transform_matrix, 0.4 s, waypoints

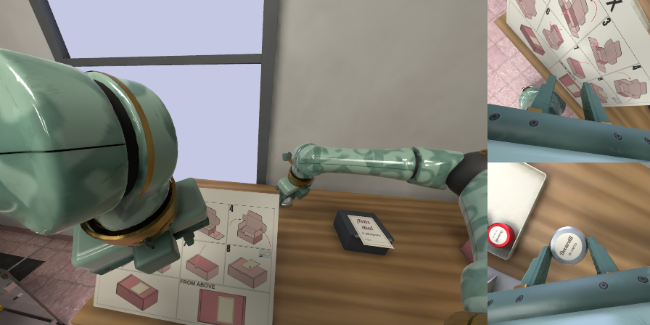R 510 -393 111, 37 -7 -93, 3 -100 8, 57. L 374 -26 262, 39 -8 -92, 1 -100 10, 40. Base. Camera 176 -44 484, 79 -42 -44, -47 -88 0
right matrix: 0.928 0.027 0.371 0.510 0.056 -0.996 -0.069 -0.393 0.368 0.085 -0.926 0.111; gripper: 0.057
left matrix: 0.921 0.012 0.388 0.374 0.049 -0.995 -0.084 -0.026 0.385 0.097 -0.918 0.262; gripper: 0.040
base: 0.000 0.000 0.000

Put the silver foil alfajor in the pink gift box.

right matrix: 0.932 0.018 0.361 0.439 0.069 -0.989 -0.128 -0.469 0.355 0.144 -0.924 0.137; gripper: 0.055
left matrix: 0.921 0.013 0.389 0.374 0.049 -0.995 -0.084 -0.026 0.386 0.096 -0.917 0.262
